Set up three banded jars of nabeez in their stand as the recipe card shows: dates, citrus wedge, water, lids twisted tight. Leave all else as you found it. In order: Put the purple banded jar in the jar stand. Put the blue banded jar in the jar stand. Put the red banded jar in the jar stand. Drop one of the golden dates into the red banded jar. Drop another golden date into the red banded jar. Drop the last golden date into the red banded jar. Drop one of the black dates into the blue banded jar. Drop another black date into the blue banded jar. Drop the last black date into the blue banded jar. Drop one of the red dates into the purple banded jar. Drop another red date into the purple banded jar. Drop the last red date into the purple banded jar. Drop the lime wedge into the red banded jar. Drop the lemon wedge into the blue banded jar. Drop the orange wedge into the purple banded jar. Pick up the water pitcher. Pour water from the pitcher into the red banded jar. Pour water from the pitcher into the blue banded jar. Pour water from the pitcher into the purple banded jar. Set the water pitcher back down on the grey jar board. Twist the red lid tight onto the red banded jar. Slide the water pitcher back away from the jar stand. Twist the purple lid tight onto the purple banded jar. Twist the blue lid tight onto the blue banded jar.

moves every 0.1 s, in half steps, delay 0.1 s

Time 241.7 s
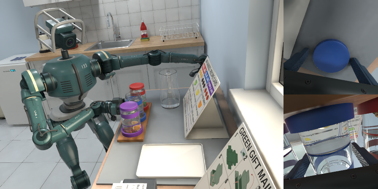C524 R477635524600501496504500600094e364645480 L580658591499600499487501599100e508597611

R500500500500500500460 L500500500500500500460
R500500500500500500490 L500500500500500500460
R500500500500500500490 L500500500500500500490
R500500500500500500490 L500500500500500500490
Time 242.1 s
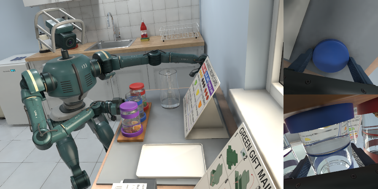C524 R477635524600501496504500600088e364645480 L580658591500600499487501599086e508597611

L500500500500500500490
hold
hold
hold
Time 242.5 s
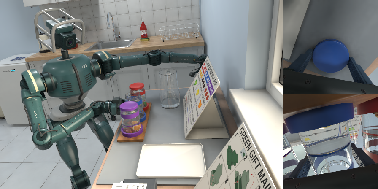C524 R477635524600501496504500600088e364645480 L580658591500600499487501599086e508597611

hold
L498482500
L496458500
L494426502
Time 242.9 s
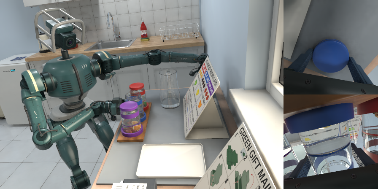C524 R477635524600501496504500600088e364645480 L580655591499600499487501599086e508597612

L490406502
L480394501500500498500
L468394502500500494500
L458396504500500492500
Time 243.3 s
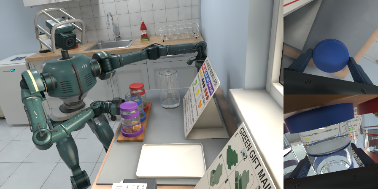C524 R477635524600501496504500600088e364645480 L577635591501600499487501599086e507590617

L450400502500500492500
L442406493498500492500
L433414481498498492500e484492541
L426426464494494490500e486496535
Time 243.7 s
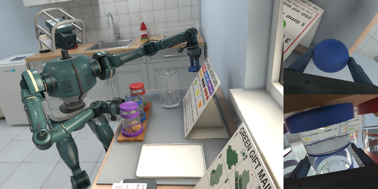C524 R477635524600501496504500600088e364645480 L566615591508600498487503599086e503586630

L421438450491490488500e487498527
L419448440489488487500
L419454434489490487500
L419462432489490489500
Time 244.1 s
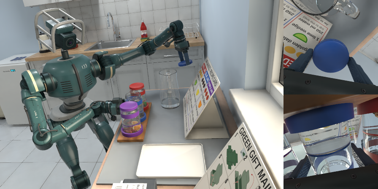C524 R477635524600501496504500600088e365645480 L547600580520598493480511597086e500586637

L416466430489490489500
L412474428492490492500
L408484428492490498500
L406498429494492506500
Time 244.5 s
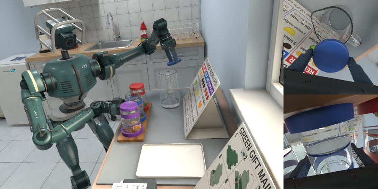C524 R477635524600501496504500600088e365645480 L532595567528596489474518595086e501584635

L404508429496494510500
L404516429499496514500e510470457
L404520429499494514500e508466454
L404520431499494514500
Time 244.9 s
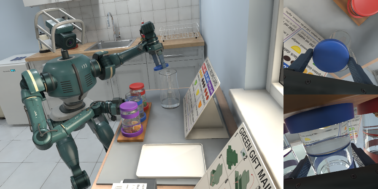C524 R477635524600501496504500600088e364645480 L512597553522597489469518593086e502579628

L404520431499494512500
L404520431499494512500
L405520433499494514500e501468434
L405520433497496514500
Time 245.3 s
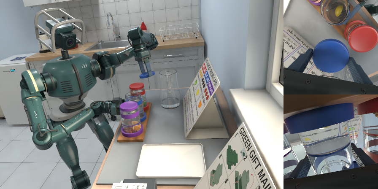C524 R477635524600501496504500600088e364645480 L492601539515598489463516591086e504572615

L409524434497494512500
L425540446498494510500
L444554461498496508500
R498500500500500500500 L471554479
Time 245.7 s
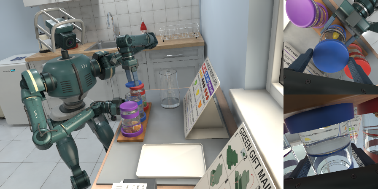C524 R477635524600501496504500600088e364645480 L475608527508599488458514590086e503568601

L490544491
L498526498
hold
hold
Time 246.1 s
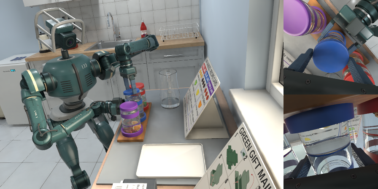C524 R477635524600501496504500600088e364645480 L472615525507599488457514589086e504570598

hold
L504504500
L508508500
L508508496e500498502
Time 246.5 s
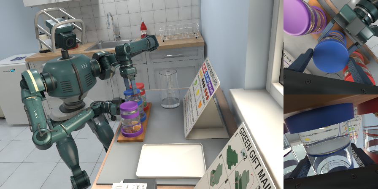C524 R477635524600501496504500600088e364645480 L472616525507599488457514589086e504571598

L506504492
L502502494504502502500
R500500500 L502504498508500504500
L502506498510500505500
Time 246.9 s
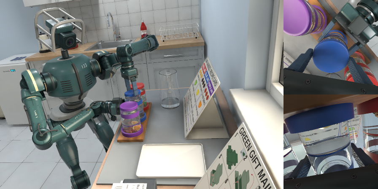C524 R477635524600501496504500600088e364645480 L473617524505599490458511590086e504571597

L500508498512500507500
L500510500512500505500
L500510500510500504500
hold
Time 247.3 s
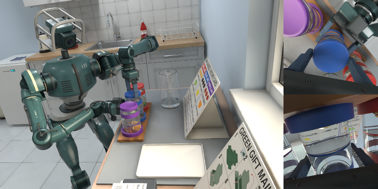C524 R477635524600501496504500600088e364645480 L473619524501600499457501590086e504571593

hold
L502500500500500500500
hold
L502500500500504500500
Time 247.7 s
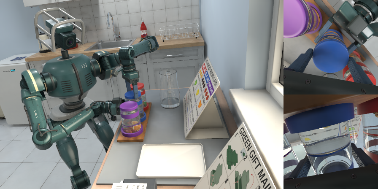C524 R477635524600501496504500600088e364645480 L473619524500600500457500591086e504571593

L500504500500522500500
L500506500500546500500
L500510500500572500500
L502508500500588500500
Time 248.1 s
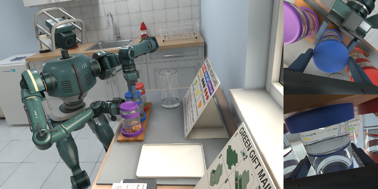C524 R477635524600500495505500600088e364645480 L473619524501600500478500598086e504572593

L502508498500596500500
L502508498500598500500
L502506498500598500500
L500506498500598500500
